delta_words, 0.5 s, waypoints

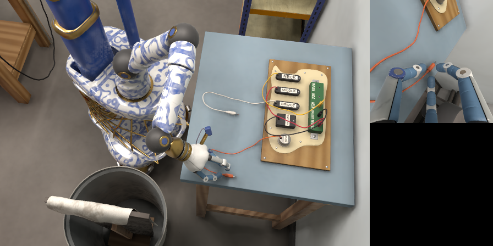R 83 1124 316, 75 65 -15, 15 -39 -91, 25, tips 0 -20 146, 18 10 146, -18 10 146. Base. Camera 1163, -3 92 39, 100 3 0

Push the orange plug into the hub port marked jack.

R right 8 down 13 near 10 cw 1 close 3t500502500i498499500m502499500 B500500500
